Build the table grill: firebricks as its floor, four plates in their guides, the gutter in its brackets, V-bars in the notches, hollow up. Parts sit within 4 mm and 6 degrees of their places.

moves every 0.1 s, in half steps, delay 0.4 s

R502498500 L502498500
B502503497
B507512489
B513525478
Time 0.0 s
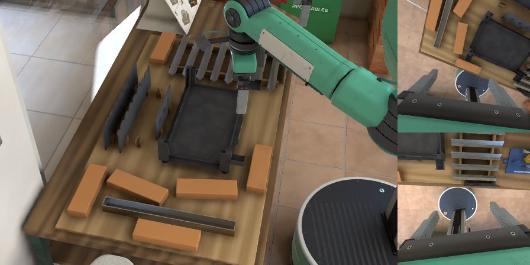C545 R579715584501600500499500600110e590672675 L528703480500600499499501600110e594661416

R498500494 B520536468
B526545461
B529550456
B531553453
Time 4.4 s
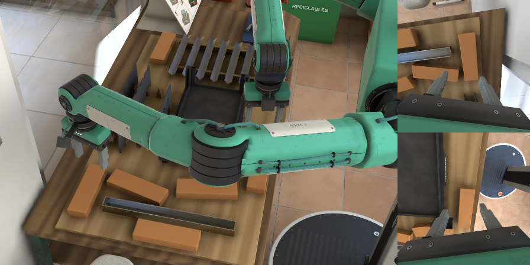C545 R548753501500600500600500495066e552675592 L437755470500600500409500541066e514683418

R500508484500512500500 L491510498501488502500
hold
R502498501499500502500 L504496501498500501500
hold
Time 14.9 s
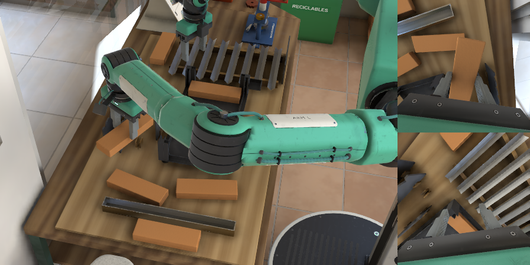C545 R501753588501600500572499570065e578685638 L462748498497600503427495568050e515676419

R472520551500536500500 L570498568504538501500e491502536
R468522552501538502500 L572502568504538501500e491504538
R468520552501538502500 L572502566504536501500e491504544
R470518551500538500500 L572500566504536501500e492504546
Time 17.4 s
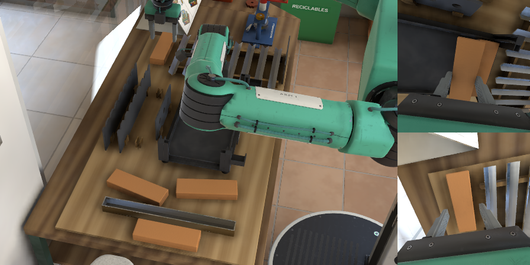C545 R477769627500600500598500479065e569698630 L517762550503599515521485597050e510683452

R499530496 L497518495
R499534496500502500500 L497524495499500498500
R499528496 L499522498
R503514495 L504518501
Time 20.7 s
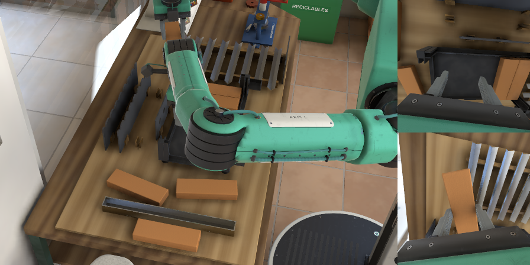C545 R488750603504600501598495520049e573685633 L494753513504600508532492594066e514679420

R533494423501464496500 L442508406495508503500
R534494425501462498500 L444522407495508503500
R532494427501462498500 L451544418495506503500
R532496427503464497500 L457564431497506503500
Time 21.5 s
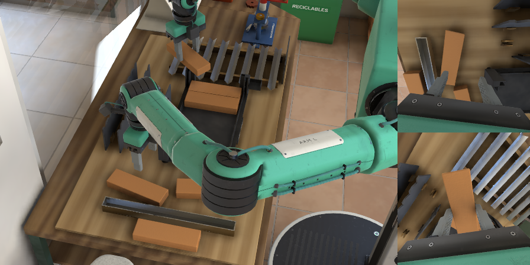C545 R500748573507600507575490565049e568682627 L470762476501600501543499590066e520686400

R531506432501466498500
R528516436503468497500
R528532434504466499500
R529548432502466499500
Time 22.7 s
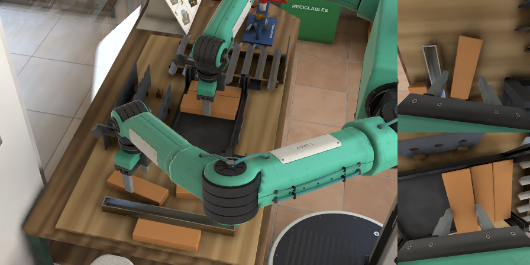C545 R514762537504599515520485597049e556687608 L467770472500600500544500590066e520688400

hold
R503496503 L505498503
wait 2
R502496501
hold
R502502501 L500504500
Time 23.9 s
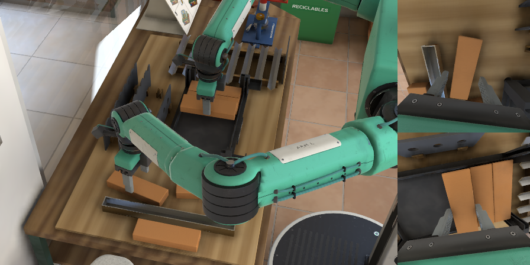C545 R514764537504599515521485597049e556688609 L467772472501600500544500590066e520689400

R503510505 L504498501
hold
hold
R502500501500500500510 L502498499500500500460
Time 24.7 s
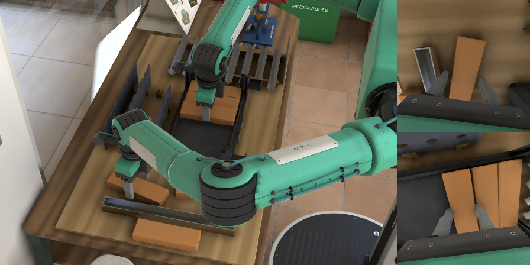C545 R514770538504599515521485597059e555691609 L467777472501600500544500590051e520692401

L502496501500500500490
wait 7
L503496503
hold
hold
hold
R507472504500504500500 L505478505
R513450511500508500460 L508458508
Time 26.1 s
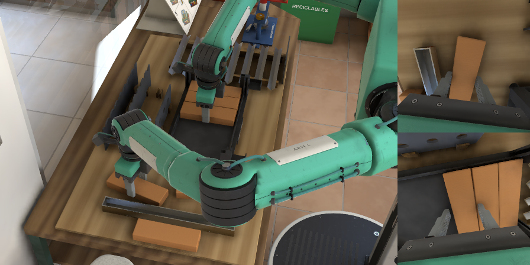C545 R514770538504599515521485597059e555691609 L467777472501600500544500590050e519692401

R530446527498516501500e521464534 L514444513500498500500
R546456541496526501500e532470551 L520440520502498499500
R553462552496534501500 L524436527502496499500
R554466554496536501500 L527436532502496499500
R550472549496532501500 L533436537502496499500
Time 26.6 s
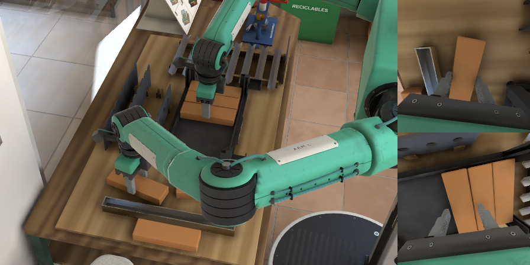C545 R516763540504599515525485596040e558686613 L468772473501600500544500590050e520689400

R544480542498528501500 L536438540502496499500
R544486542498528501500 L541448543504494499500e496472518
R547490545499530502500 L544460546503494497500
R551492551499534502500 L545470552503494497500
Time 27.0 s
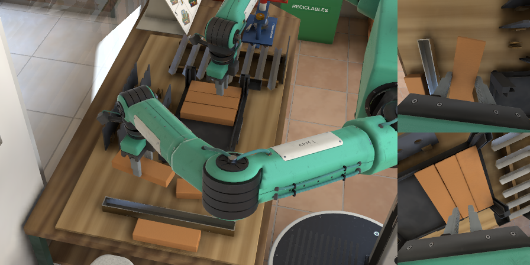C545 R528755552506599510550488586019e568682627 L474758480501600502541498591050e521684401

R554494554498536501500 L548478555504494499500
R556496555498538501500e565500555 L551486557506492498500
R556496555499538502500e571500555 L551492559506492498500
R556496555499536502500e574504553 L547494552504494499500
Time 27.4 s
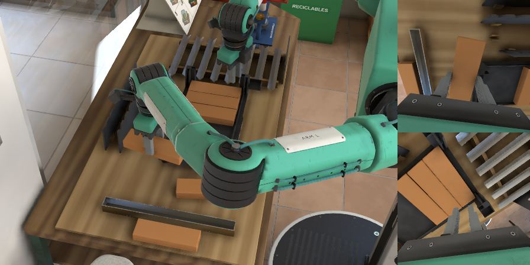C545 R536753560507600508566490575019e578681637 L481750488502600504537496593050e520679404

R556500555499536502500e578508550 L541494545504494499500
R554502554499536502500e578508543 L535498538504494499500
R551504552499534502500e579510539 L532504533504496499500
R553504552501536504500 L529510531502496499500
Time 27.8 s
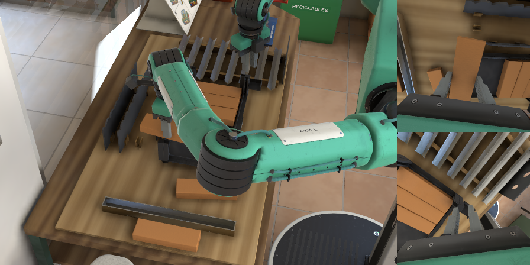C545 R549752573507600503586493550019e594681649 L492748502503600507532492595050e518678410

R556506553501536504500 L529518531502496499500
R556506555499536502500 L535528538504496499500
R554506556499538502500 L541532543504494499500
R554506556501538504500 L541532543504494499500
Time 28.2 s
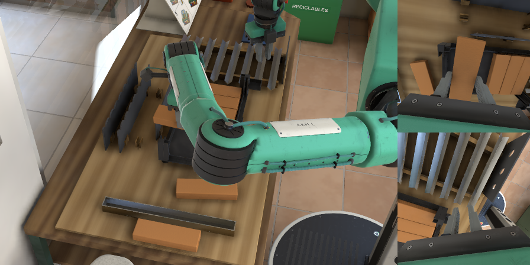C545 R561753585505600501597495525019e612684659 L499749510503599510528490596050e516678415

R554506554503536503500 L535532538504494499500
R547504543502530501500 L532526533504496499500e491510536
R536502532501522502500 L526520526504496499500
R519500516501512502500 L514510513
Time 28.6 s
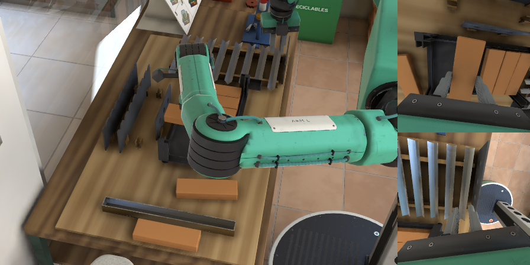C545 R571755596502600499600498501019e635689664 L506756518504599512524488596050e513681422

hold
hold
hold
hold
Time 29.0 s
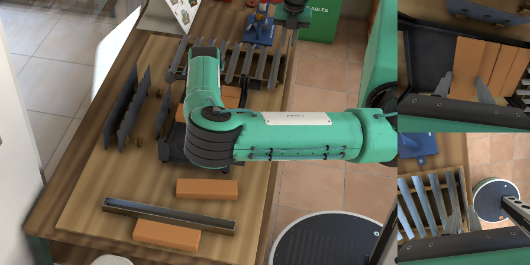C545 R580756605500600500598500480019e650693665 L512762525504599514521485597050e512683427

L503496497
L503496495
R501498496
hold
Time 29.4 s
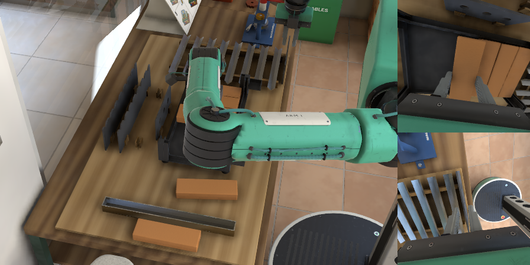C545 R579756605500600500598500480019e649693665 L512762525504599515521485597050e512683427

hold
hold
L497506497502500501500
L493516496505500503500
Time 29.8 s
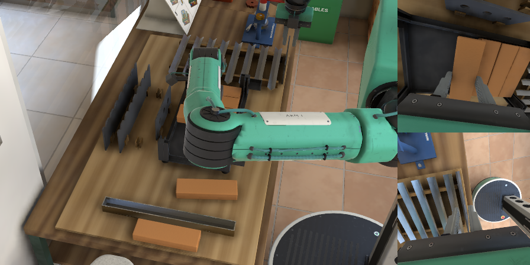C545 R580756604500600500598500480019e649693665 L512762525504599514521485597050e512683427

L495522497
L500524500
L502524501
L503518503
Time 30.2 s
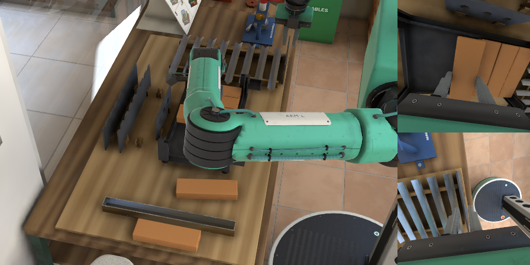C545 R580756605500600500598500480019e649693665 L511764524503599516521484596050e512684426

L504508501
L504502499500502500510
hold
L501500498502500499500
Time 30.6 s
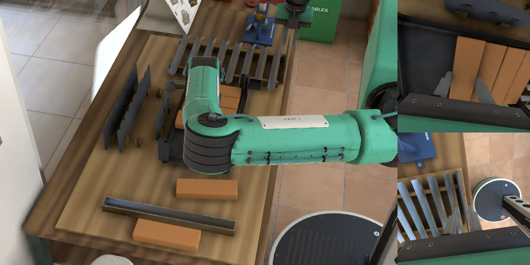C545 R579756604500600500598500480019e649693665 L511769525503599516521483596050e511687427

hold
hold
hold
L502476491
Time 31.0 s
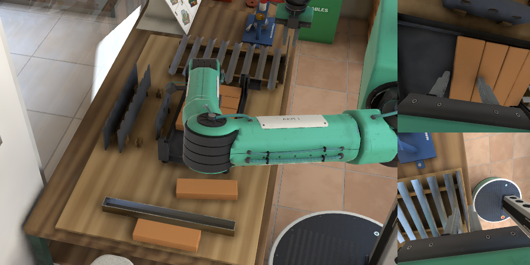C545 R580756604500600500598500480019e649693665 L511770525503599516522483596060e511688427

L503456481498498501506
L503464451496494501500
L503482420492492502500e517480441
L506498399490490501500e523486425
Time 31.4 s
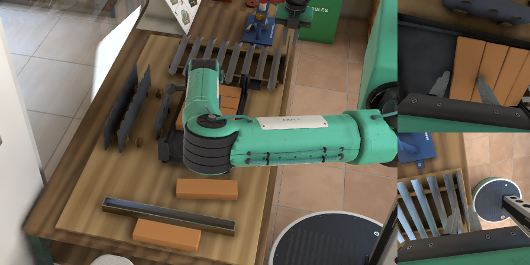C545 R579756605500600500598500480019e649693665 L511769525503599517522483596060e511687426

L506504391490488501500e529492422
L505510389490488501500e533496416
L505510389490490501500
L505512389489488499500
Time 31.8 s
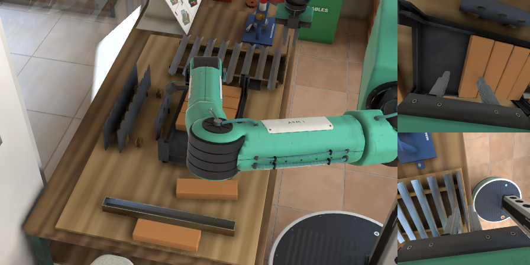C545 R580756604500600500598500480019e649693665 L512764510501599512516488598066e515683414

L506514393487488499500
L505516410490492501500
L503516435494494500500e527506462
L501510465
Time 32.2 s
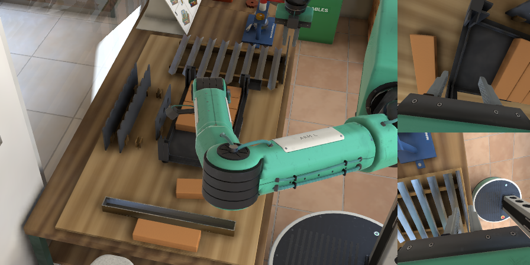C545 R579756604500600500598500480019e649693665 L513766489501600506509494599066e524683395

L501502489498498501500
hold
hold
hold
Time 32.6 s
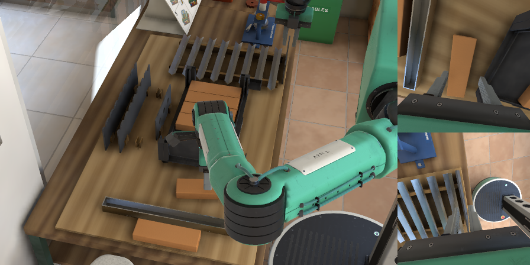C545 R580756604500600500598500480019e649693665 L513770472501600500502500600066e530685385

hold
L500514500
L498528499500502500500
L498532499
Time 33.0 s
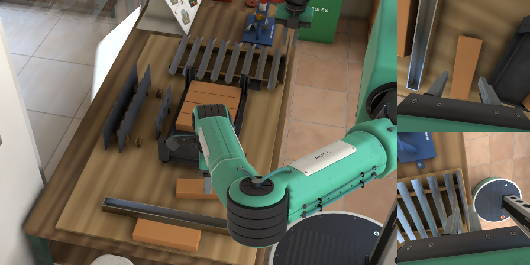C545 R579756604500600500598500480019e649693665 L513770472500600500502500600066e530685385

L500526500
L502516499
hold
hold
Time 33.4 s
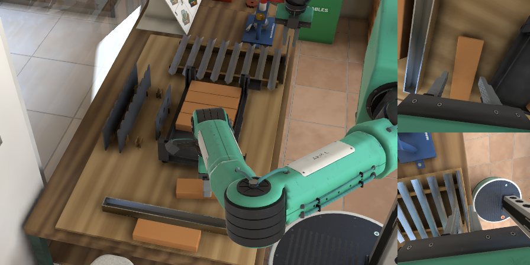C545 R579756604500600500598500480019e649693665 L513775472501600500503500600066e529687386

L502498499500500500460
L502498499500500500460
L501498498500500500460
hold
L502498499
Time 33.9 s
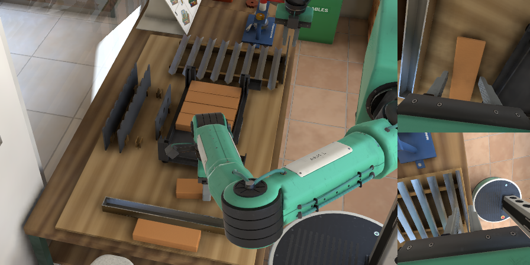C545 R579756604500600500598500480019e649693665 L513777472501600499503501600066e529688387

L502498499500500500460
L502498499500500500490
L502498499500500500490
L502498499500500500490
hold
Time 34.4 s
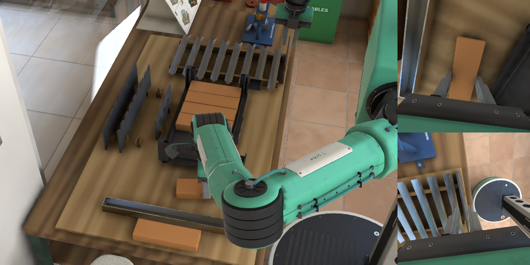C545 R579756604500600500598500480019e649693665 L513777472501600499503501600050e529688387

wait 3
L501472502
L501442504
L501414510502500501500e509464495
L502398516502502501500e508456500
L501400520502504501500e504460507
L500416525502504499500e499468511
L500446529504504499500e491478521
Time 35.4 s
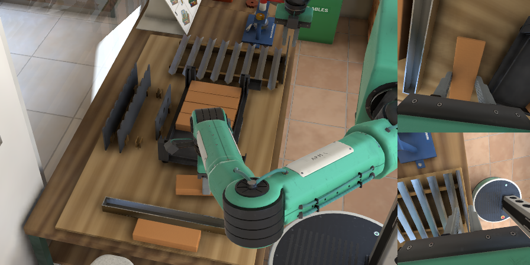C545 R579756604500600500598500480019e649693665 L512769472501600500503500600050e530684386

L497474536504506499500e484486525
L496488553506508500500e474492542
L496490571508508500500e467492554
L496492586510510499500e462492568
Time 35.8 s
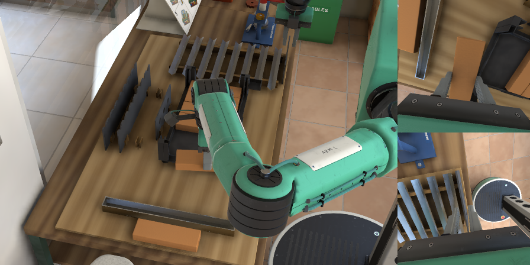C545 R580756604500600500598500480019e649693665 L512750477500600502505498600050e530676388

L493494591510512499500
L495498574508510500500
L497504551506508500500
L500528537506506500500
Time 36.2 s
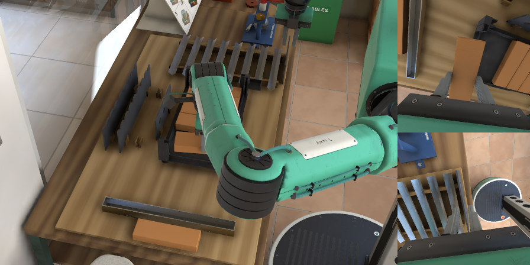C545 R579756604500600500598500480019e649693665 L511748490502600506511494599050e524674399

L499552533506506500500
L498560532
L497552528504504499500e484524533
L500528515e491514521
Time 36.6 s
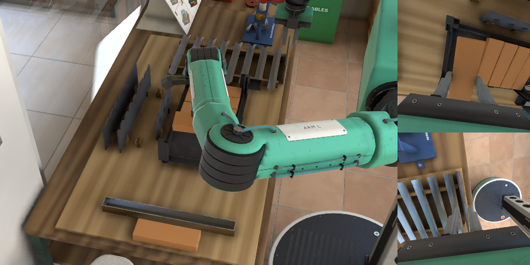C545 R579756605500600500598500480019e649693665 L509749505503599511518488598050e518677409

L503506503
hold
hold
L497508495502500499500
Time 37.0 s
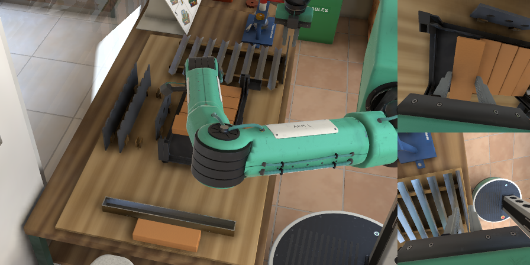C545 R579756604500600500598500480019e649693665 L509762512504599514521485597050e515682415

L495518495504500499500
L497524497
L501524498
L504520501
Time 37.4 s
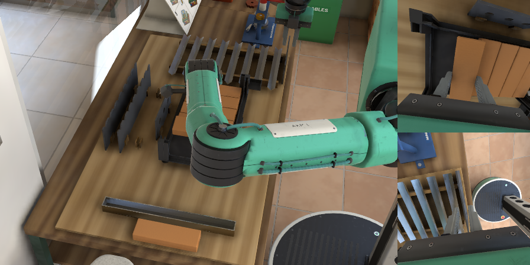C545 R580756604500600500598500480019e649693665 L509762512504599515521485597050e515683415

L503514503
L502508501
L502502499500500500510
hold
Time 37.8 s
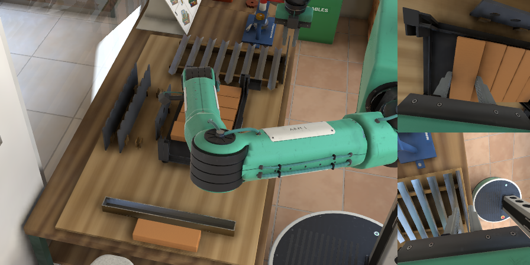C545 R579756604500600500598500480019e649693665 L508768512504599516521484596050e514686415

hold
hold
hold
hold
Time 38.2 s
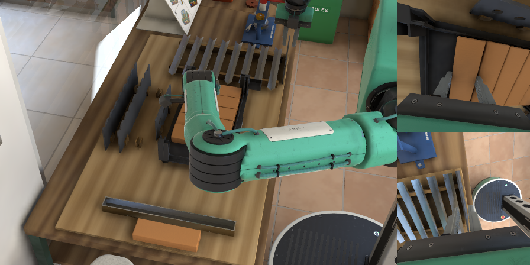C545 R580756604500600500598500480019e649693665 L509770513504599516521484596059e514687416

L500476492
L497458480498500501494
L489464451e518478458
L483484422496500501500
L477498400494500502500
L473506391492500502500
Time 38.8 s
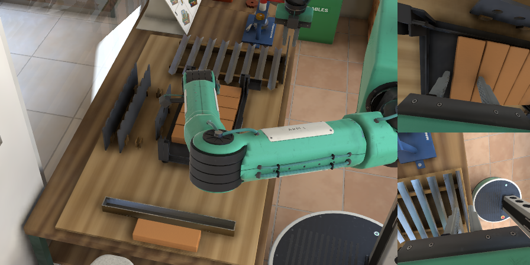C545 R579756604500600500598500480019e649693665 L508767512504599516521484596060e515685413

L472508389492500502500e541506423
L473508391494500502500e542504433
L475510391492500502500e543508437
L474508389492500502500e545510438
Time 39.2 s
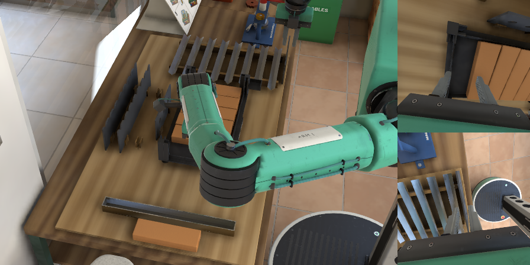C545 R580756604500600500598500480019e649693665 L504764494503599512522487597054e522684398

L472508389492500502500e546510442
L473508391492500502500e544514449
L475510391492498502500e545514453
L476508395494498502500e544512457
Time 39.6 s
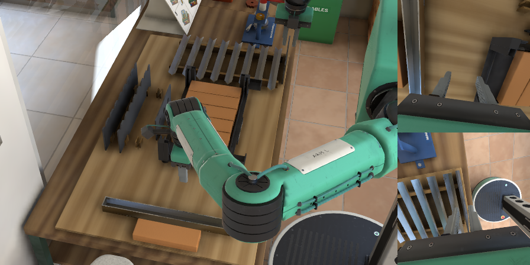C545 R579756604500600500598500480019e649693665 L498767471502600507522492597054e532686382

L479506413494500502500e535510468
L484504434
L493502465496500501500
hold
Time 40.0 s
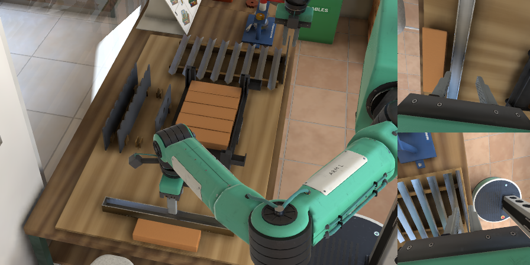C545 R579756604500600500598500480019e649693665 L492769447501600502521497598054e543689371

L500498500
hold
hold
hold
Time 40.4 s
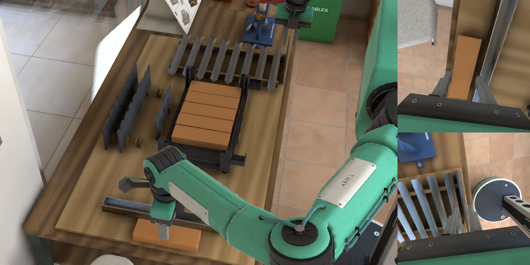C545 R579756604500600500598500480019e649693665 L489770435500600500521500598054e547690367

L502498501
hold
L502498501
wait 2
L499514498
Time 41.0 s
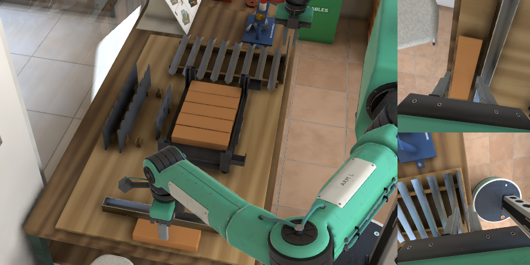C545 R579756604500600500598500480019e649693665 L488770436500600500521500598054e547690368

L499528498
L499532498
L502528499
L502514499
hold
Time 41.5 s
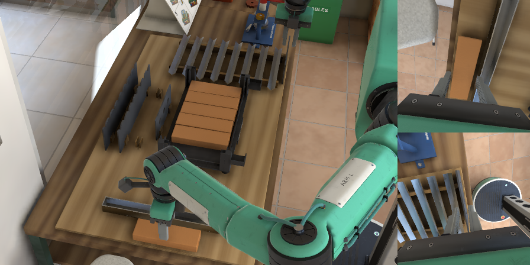C545 R579756604500600500598500480019e649693665 L488772436500600500521500598054e546691368

L502498499500500500500
L502498499500500500460
L502498499500500500460
L502498499500500500490
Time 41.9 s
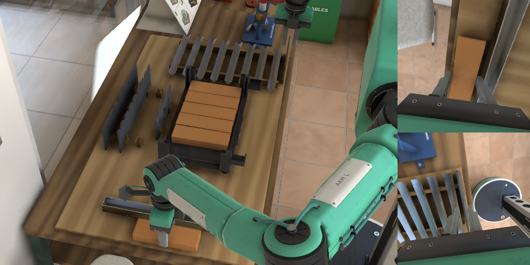C545 R579756604500600500598500480019e649693665 L488777435500600500521500598054e545692369

L502498499500500500490
L502498499500500500490
hold
hold
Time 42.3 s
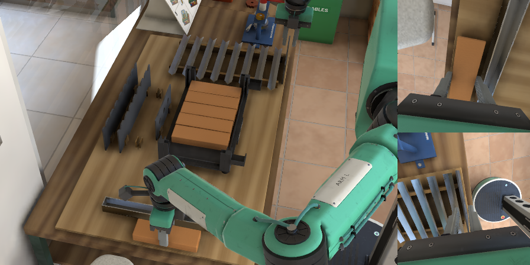C545 R579756604500600500598500480019e649693665 L488777435500600500521500598050e545692369

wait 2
L502472501
L503448505
L509436525502500499500
L517434549504500499500e487476514
L522440575504500499500e474470526
L527450592506500498500e462474537
L529456600506500498500e458478542
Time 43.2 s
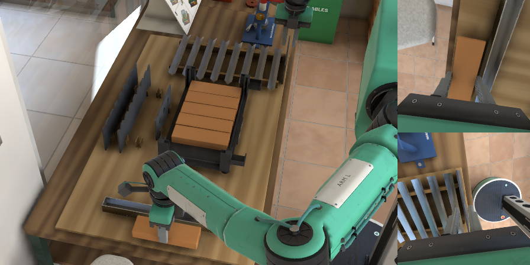C545 R579756604500600500598500480019e649693665 L488771436501600500521500598050e546690368

L531460599506500500500e457480547
L531460599508500500500e458478551
L531460601508500498500e457476555
L531462601508500498500e457472563
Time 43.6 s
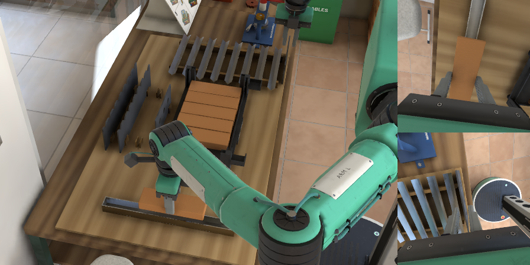C545 R579756604500600500598500480019e649692665 L493759453502600503521496598050e539684375

L531468601508502500500
L530476597508502500500
L528488590506500498500
L521502571506500498500
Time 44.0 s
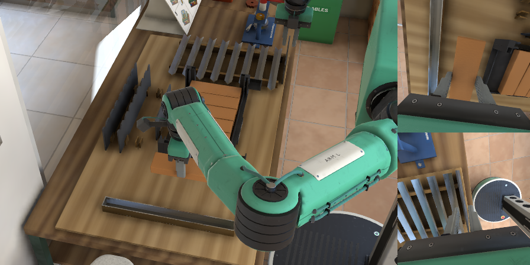C545 R579756604500600500598500480019e649693665 L499751475503600508521491597050e530679387

L515512548e478500541
L508508523e489498522
Le496500507
hold
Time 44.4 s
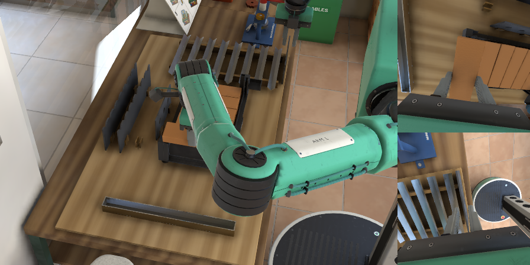C545 R579756604500600500598500480019e649693665 L506749497504599513521486597050e522677400

hold
hold
hold
L501496498
